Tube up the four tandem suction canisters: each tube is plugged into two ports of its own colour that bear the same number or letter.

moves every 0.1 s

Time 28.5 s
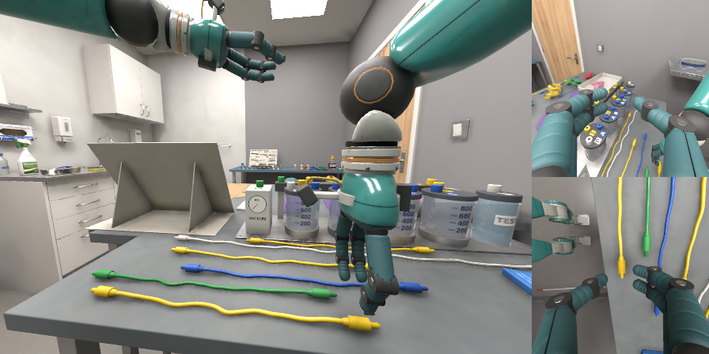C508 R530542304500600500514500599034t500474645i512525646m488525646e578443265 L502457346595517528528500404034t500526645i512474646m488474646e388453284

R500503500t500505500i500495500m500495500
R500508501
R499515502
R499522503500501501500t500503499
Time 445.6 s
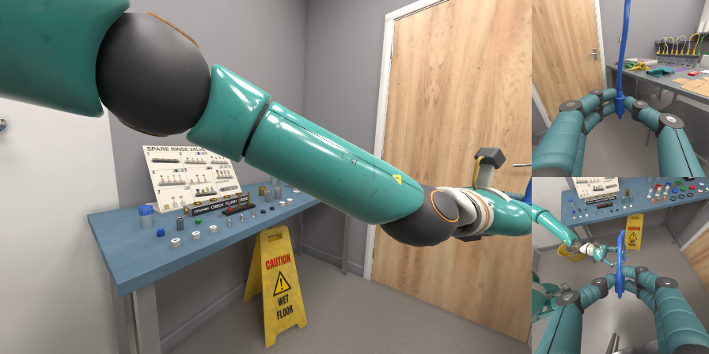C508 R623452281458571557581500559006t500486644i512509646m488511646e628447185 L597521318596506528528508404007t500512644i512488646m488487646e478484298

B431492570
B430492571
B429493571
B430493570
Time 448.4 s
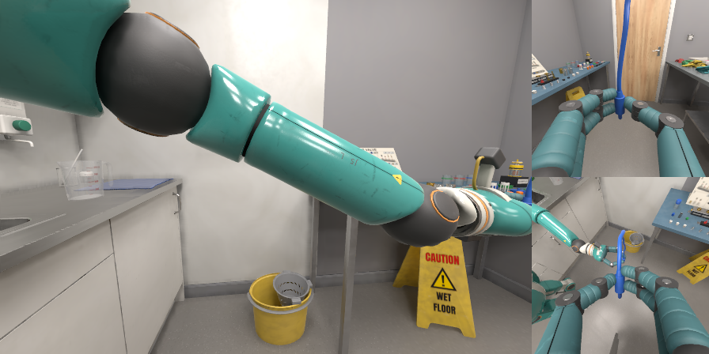C508 R623452281458571557581500559006t500486644i512509646m488511646e628447187 L597521318596506528528508404007t500512644i512488646m488487646e476484296

B451496513
B447496514
B444495515
B441494516
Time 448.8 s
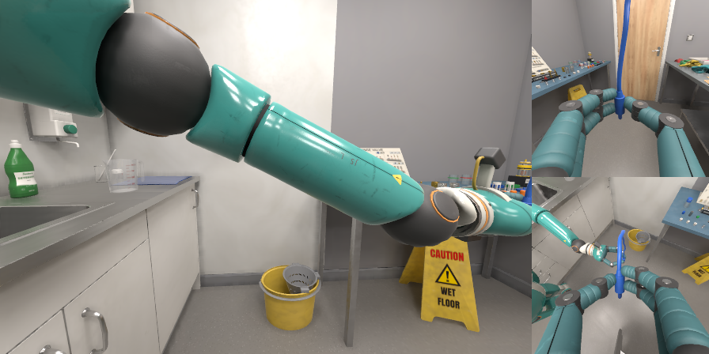C508 R623452281458571557581500559006t500486644i512509646m488511646e628447187 L597521318596506528528508404007t500512644i512488646m488487646e476484297

B438494516
B436494517
B434494518
B432494519
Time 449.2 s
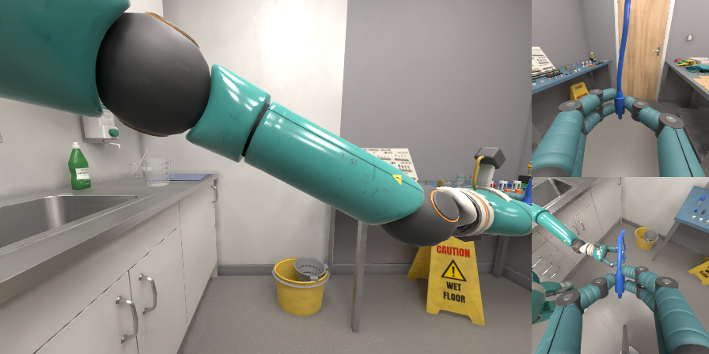C508 R623452281458571557581500559006t500486644i512509646m488511646e628447187 L597521318596506528528508404007t500512644i512488646m488487646e476484298

B430494519
B429494518
B427493519
B427493519
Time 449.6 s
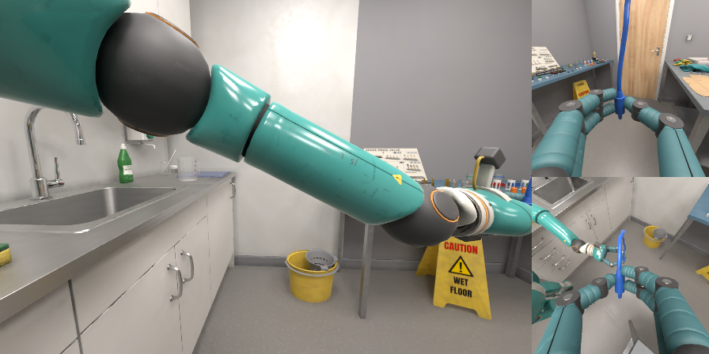C508 R623452281458571557581500559006t500486644i512509646m488511646e628447188 L597521318596506528528508404007t500512644i512488646m488487646e477484298

B427493520
B426493520
B426493520
B427494519
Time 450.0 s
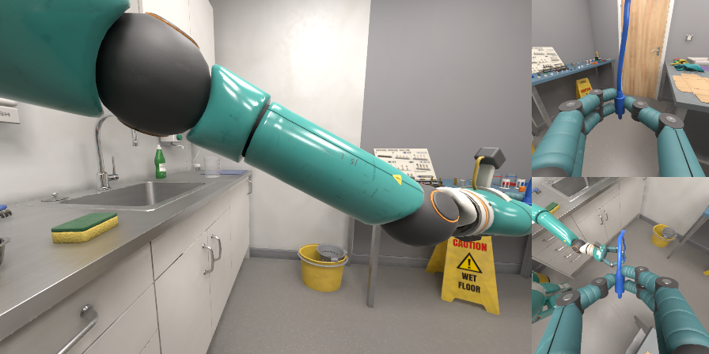C508 R623452281458571557581500559006t500486644i512509646m488511646e628447188 L597521318596506528528508404007t500512644i512488646m488487646e476484298

B428494519
B429494519
B430493519
B432493518
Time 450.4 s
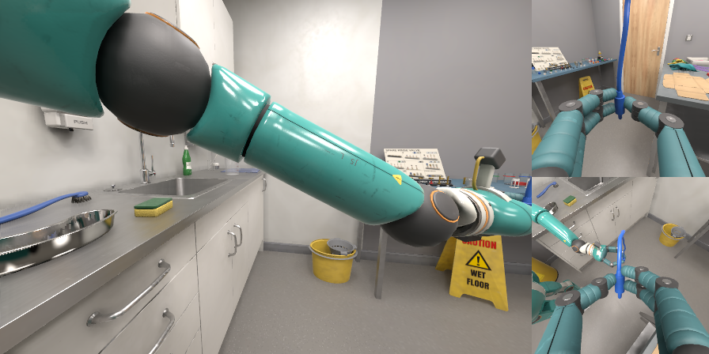C508 R623452281458571557581500559006t500486644i512509646m488511646e628447188 L597521318596506528528508404007t500512644i512488646m488487646e476484298

B434494517
B436495517
B439495516
B441495516
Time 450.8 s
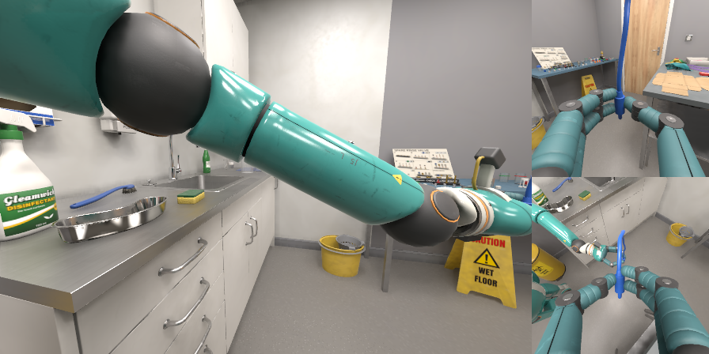C508 R623452281458571557581500559006t500486644i512509646m488511646e628447187 L597521318596506528528508404007t500512644i512488646m488487646e476484297

B445495515
B448495514
B451496513
B455496512
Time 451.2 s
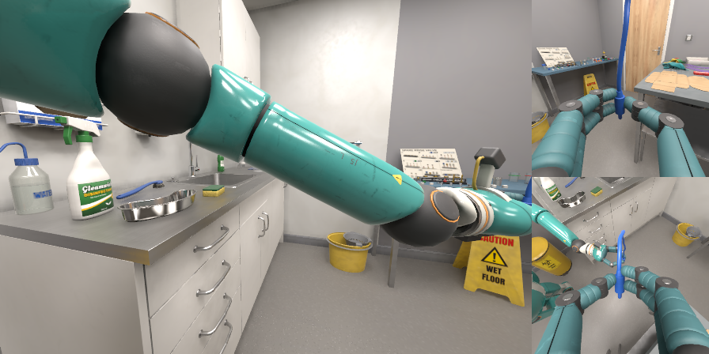C508 R623452281458571557581500559006t500486644i512509646m488511646e628447187 L597521318596506528528508404007t500512644i512488646m488487646e476484297

B459496510
B463497509
B468498509
B472498508
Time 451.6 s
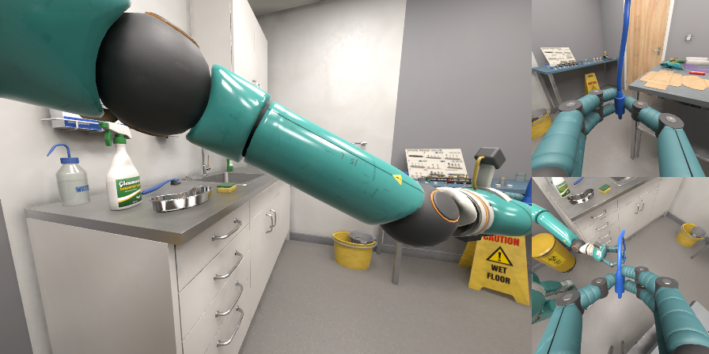C508 R623452281458570557581500559006t500486644i512509646m488511646e627447186 L597521318596506528528508404007t500512644i512488646m488487646e476484296

B477498506
B481498505
B486499504
B490499503
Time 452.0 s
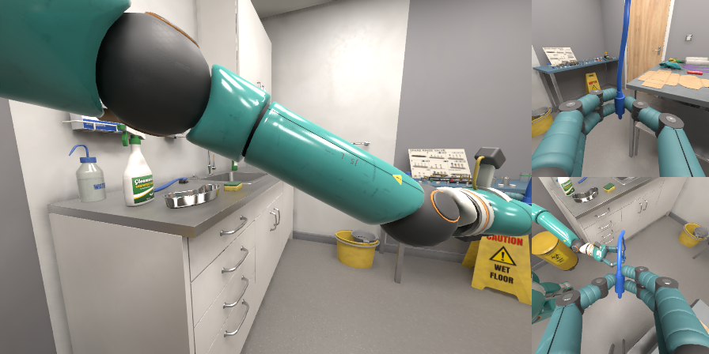C508 R623452281458570557581500559006t500486644i512509646m488511646e627447185 L597521318596506528528508404007t500512644i512488646m488487646e475484295

hold
B497500500
B495499500
B490497502
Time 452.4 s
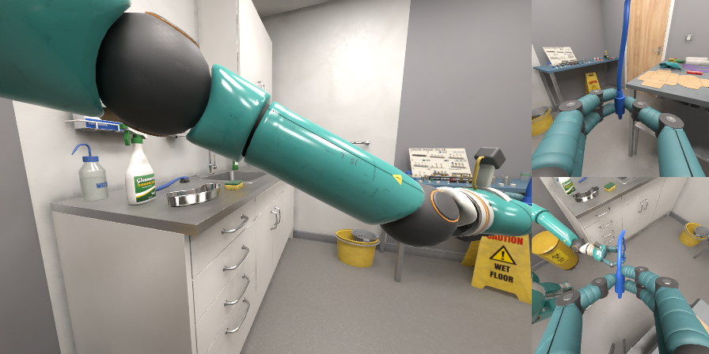C508 R623452281458571557581500559006t500486644i512509646m488511646e627447185 L597521318596506528528508404007t500512644i512488646m488487646e475484294

B485496503
B480495503
B475494503
B470492504
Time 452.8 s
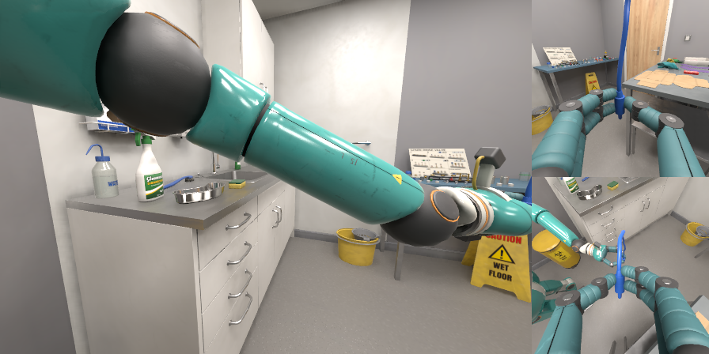C508 R623452281458571557581500559006t500486644i512509646m488511646e627447186 L597521318596506528528508404007t500512644i512488646m488487646e475484295

B465491505
B461490505
B458489506
B454487507
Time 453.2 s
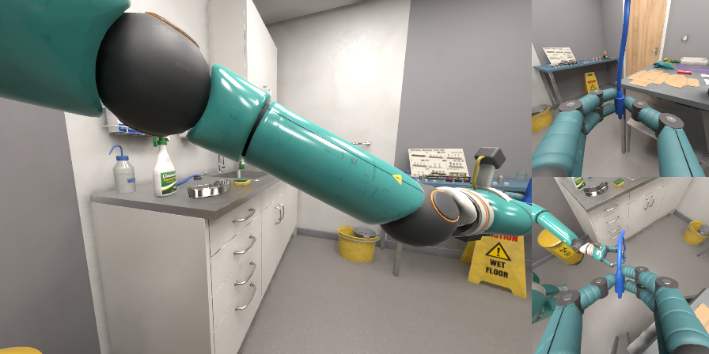C508 R623452281458571557581500559006t500486644i512509646m488511646e627447187 L597521318596506528528508404007t500512644i512488646m488487646e475484297

B450486507
B446486507
B443485508
B440484509
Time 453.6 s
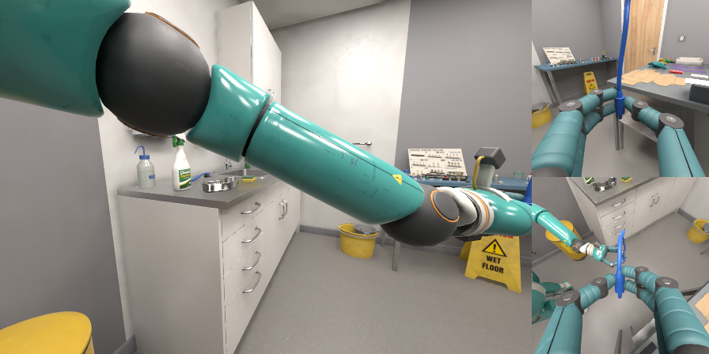C508 R623452281458571557581500559006t500486644i512509646m488511646e627447188 L597521318596506528528508404007t500512644i512488646m488487646e475484297

B438483509
B435482509
B434482509
B432482510
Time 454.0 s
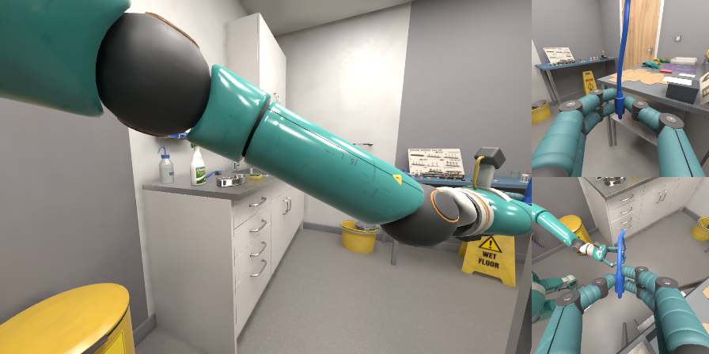C508 R623452281458571557581500559006t500486644i512509646m488511646e627447188 L597521318596506528528508404007t500512644i512488646m488487646e475484298

B431482510
B429481510
B429481510
B429480510
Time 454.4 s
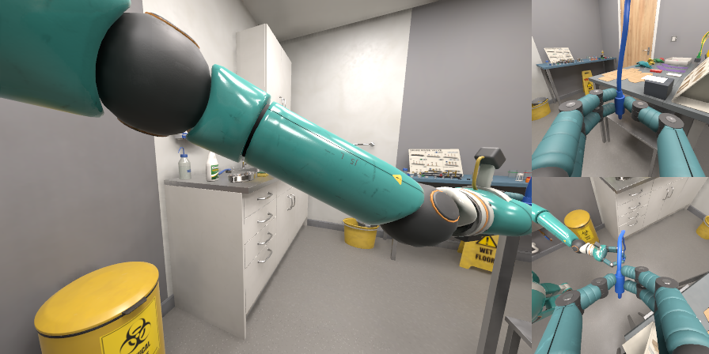C508 R623452281458571557581500559006t500486644i512509646m488511646e627447188 L597521318596506528528508404007t500512644i512488646m488487646e475484298

B429480510
B429481510
B430482510
B431482510
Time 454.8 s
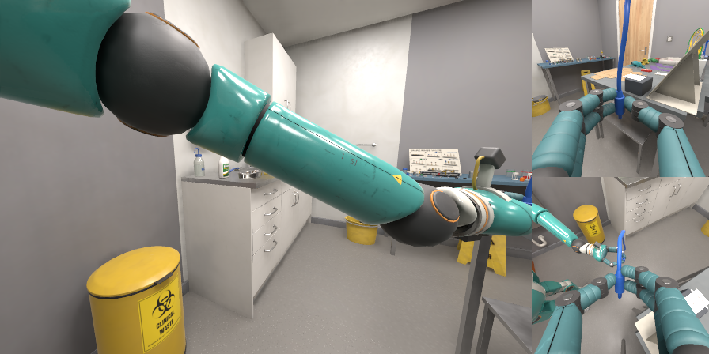C508 R623452281458571557581500559006t500486644i512509646m488511646e627447188 L597521318596506528528508404007t500512644i512488646m488487646e475484298

B433482510
B435482509
B437482509
B439483509
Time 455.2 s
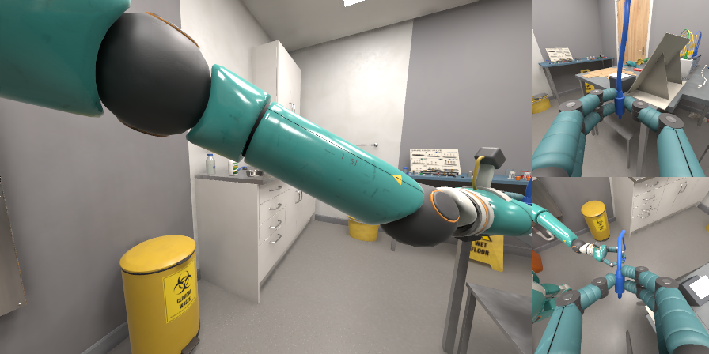C508 R623452281458571557581500559006t500486644i512509646m488511646e627447188 L597521318596506528528508404007t500512644i512488646m488487646e475484298

B442485508
B445486507
B449486507
B452487507
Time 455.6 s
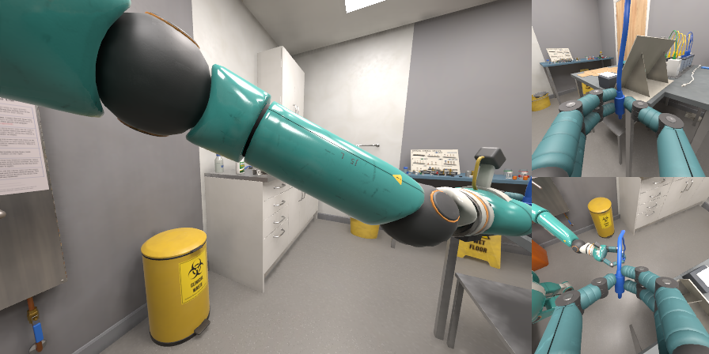C508 R623452281458571557581500559006t500486644i512509646m488511646e627447187 L597520318596506528528508404007t500512644i512488646m488487646e475484297

B456488507
B460490506
B464491505
B469492504
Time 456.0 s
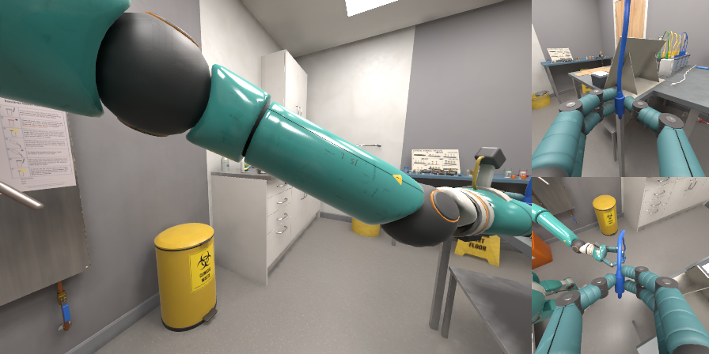C508 R623452281458571557581500559006t500486644i512509646m488511646e627447187 L597520318596506528528508404007t500512644i512488646m488487646e475484296

B474493504
B478494503
B483495502
B488497502
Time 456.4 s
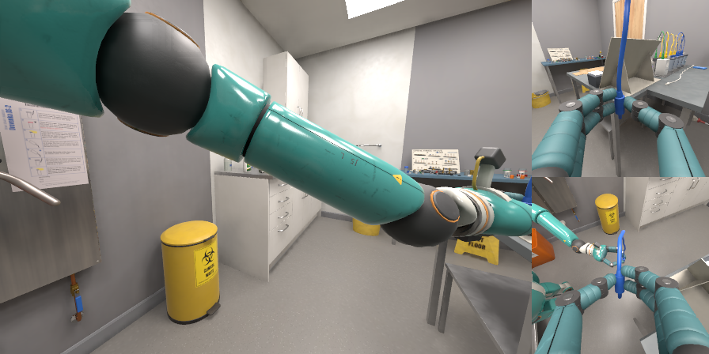C508 R623452281458570557581500559006t500486644i512509646m488511646e627447186 L597521318596506528528508404007t500512644i512488646m488487646e475484295

B493498501
hold
hold
hold
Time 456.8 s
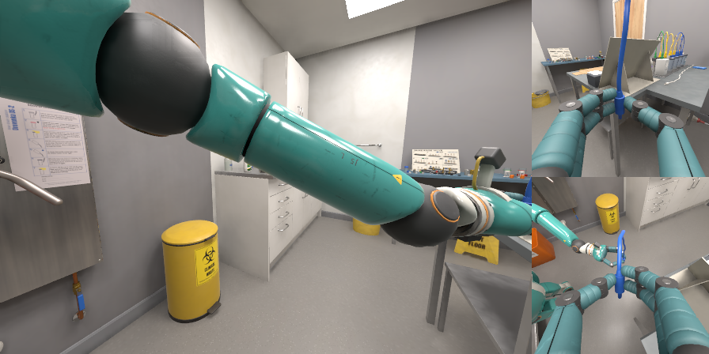C508 R623452281458571557581500559006t500486644i512509646m488511646e627447185 L597521318596506528528508404007t500512644i512488646m488487646e475484294

hold
hold
hold
hold
hold
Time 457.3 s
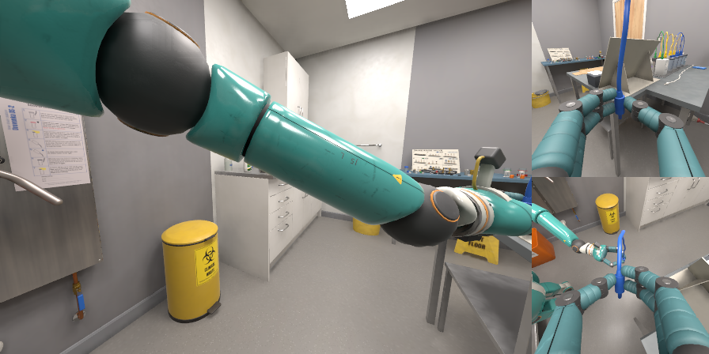C508 R623452281458571557581500559006t500486644i512509646m488511646e627447185 L597521318596506528528508404007t500512644i512488646m488487646e475484294

hold
B500498499
B500496499
B501494499
B501493498
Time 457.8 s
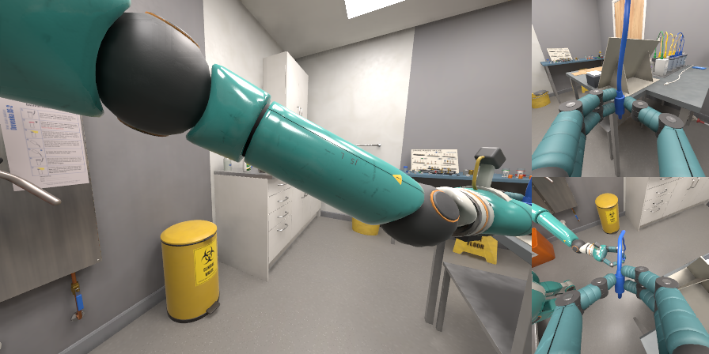C508 R623452281458571557581500559006t500486644i512509646m488511646e627447185 L597521318596506528528508404007t500512644i512488646m488487646e475484294

B501491497
B500489497
B501488496
B501486495
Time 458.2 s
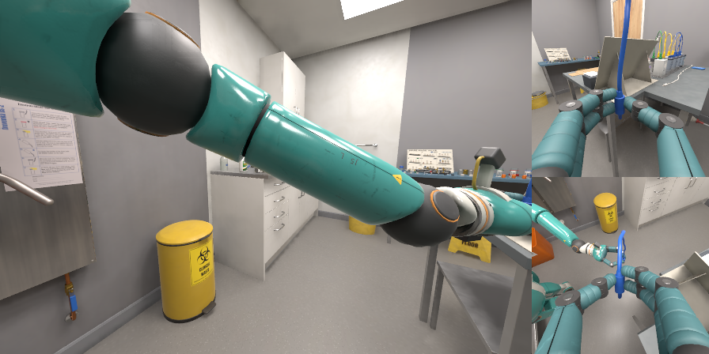C508 R623452281458571557581500559006t500486644i512509646m488511646e627447185 L597521318596506528528508404007t500512644i512488646m488487646e475484294

B501485495
B501483495
B501481495
B501480494
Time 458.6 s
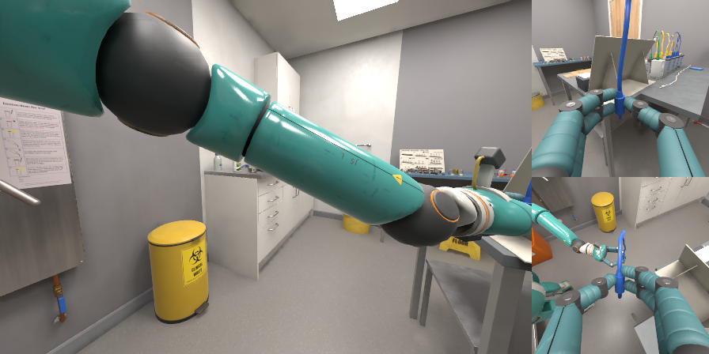C508 R623452281458571557581500559006t500486644i512509646m488511646e627447185 L597521318596506528528508404007t500512644i512488646m488487646e475484294

B502479493
B502477493
B502475493
B502474492
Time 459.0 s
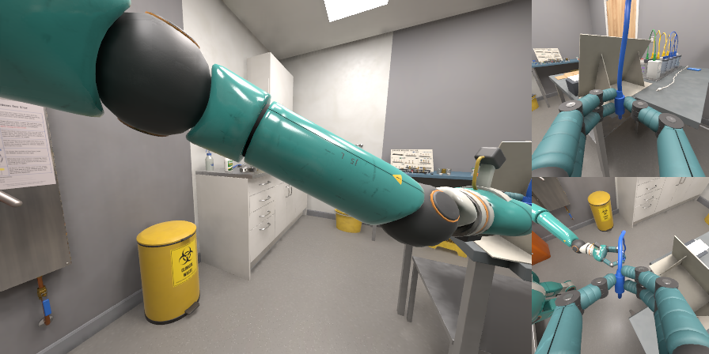C508 R623452281458571557581500559006t500486644i512509646m488511646e627447185 L597521318596506528528508404007t500512644i512488646m488487646e475484294

B502473492
B501471492
B501470491
B502469490
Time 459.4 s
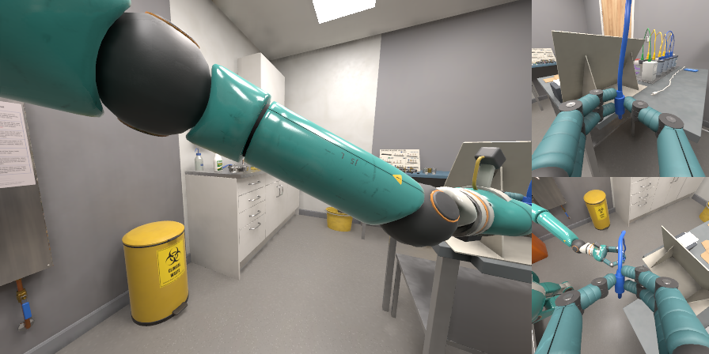C508 R623452281458571557581500559006t500486644i512509646m488511646e627447185 L597521318596506528528508404007t500512644i512488646m488487646e475484294

B503468490
B502467490
B502466490
B502465490
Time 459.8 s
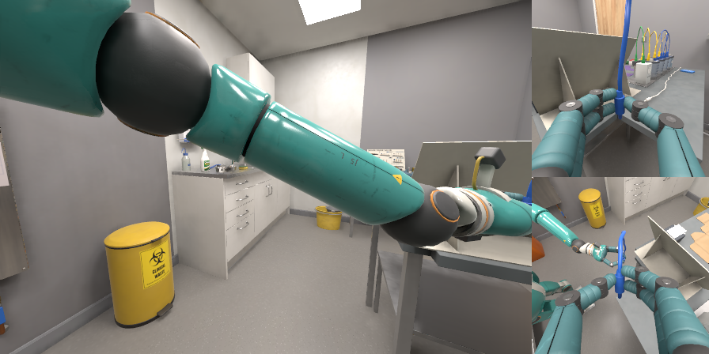C508 R623452281458571557581500559006t500486644i512509646m488511646e627447185 L597521318596506528528508404007t500512644i512488646m488487646e475484294

B502464489
B502463489
B503463489
B503462489
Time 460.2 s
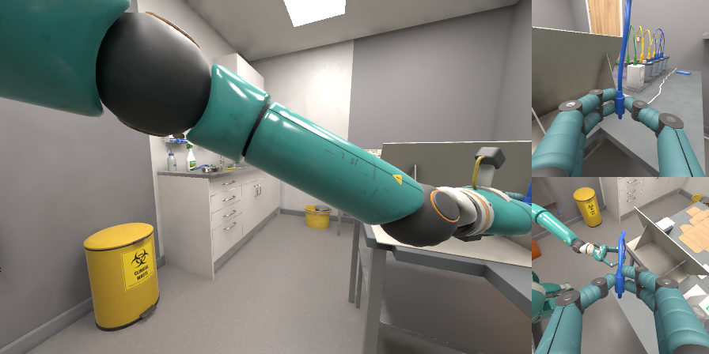C508 R623452281458571557581500559006t500486644i512509646m488511646e627447185 L597521318596506528528508404007t500512644i512488646m488487646e475484294

B503461488
B502461488
B502461488
B502460488
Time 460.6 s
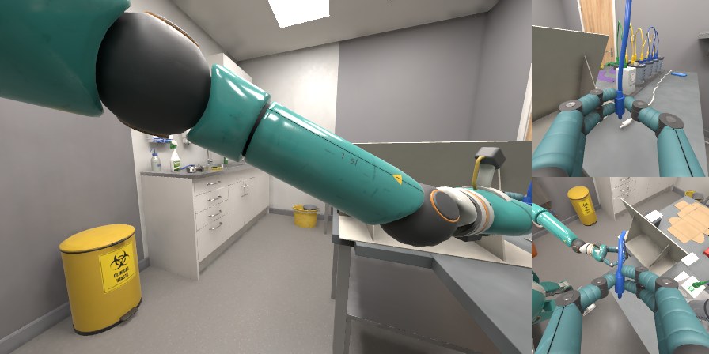C508 R623452281458571557581500559006t500486644i512509646m488511646e627447185 L597521318596506528528508404007t500512644i512488646m488487646e475484294

B503460488
B503460488
B503460488
B502459488
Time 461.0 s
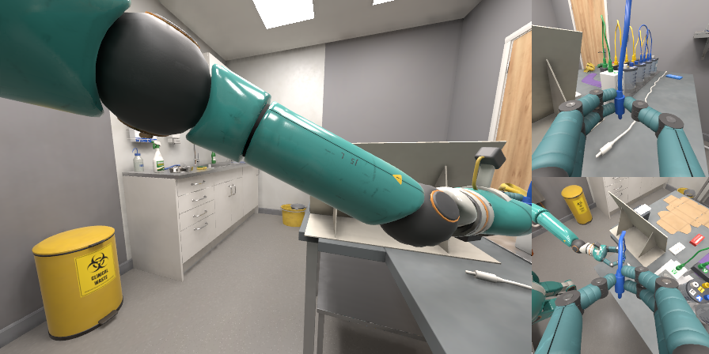C508 R623452281458571557581500559006t500486644i512509646m488511646e627447185 L597521318596506528528508404007t500512644i512488646m488487646e475484294

B502459488
B502460487
B503460487
B503460488
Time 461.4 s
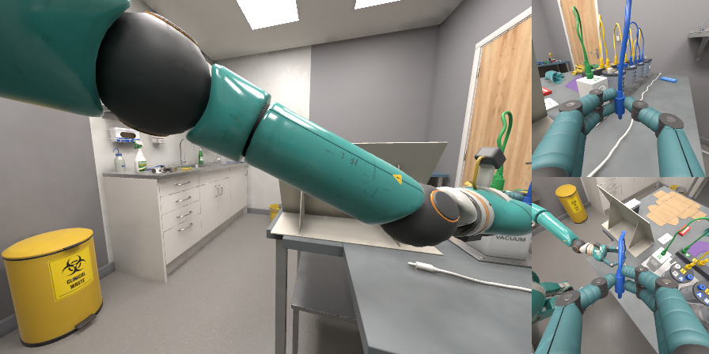C508 R623452281458571557581500559006t500486644i512509646m488511646e627447185 L597521318596506528528508404007t500512644i512488646m488487646e475484294

B503460489
B502460488
B502461488
B502462488
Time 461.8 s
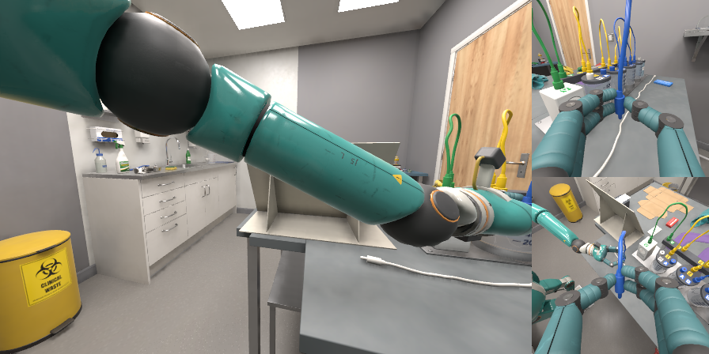C508 R623452281458571557581500559006t500486644i512509646m488511646e627447185 L597521318596506528528508404007t500512644i512488646m488487646e475484294

B503462489
B503462489
B502463489
B502465489
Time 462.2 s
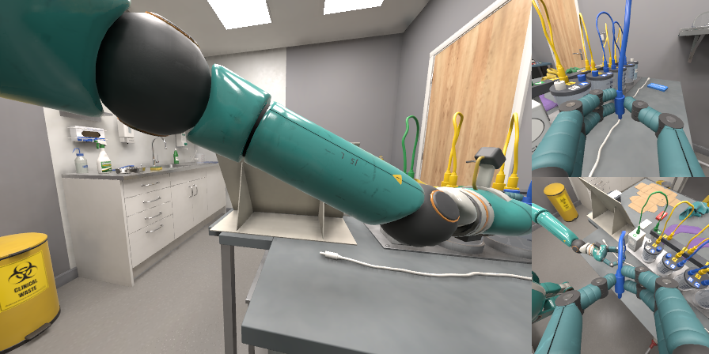C508 R623452281458571557581500559006t500486644i512509646m488511646e627447185 L597521318596506528528508404007t500512644i512488646m488487646e475484294

B502466489
B502466490
B502467490
B502468491
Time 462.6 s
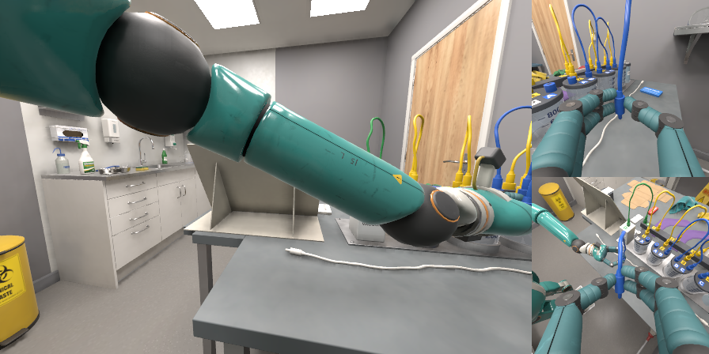C508 R623452281458571557581500559006t500486644i512509646m488511646e627447185 L597521318596506528528508404007t500512644i512488646m488487646e475484294

B502469491
B502471491
B502472491
B502473492
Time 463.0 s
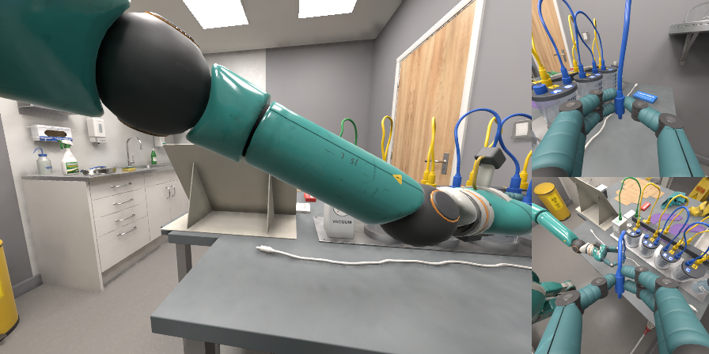C508 R623452281458571557581500559006t500486644i512509646m488511646e627447185 L597521318596506528528508404007t500512644i512488646m488487646e475484294

B502474492
B502476493
B501477493
B501479494
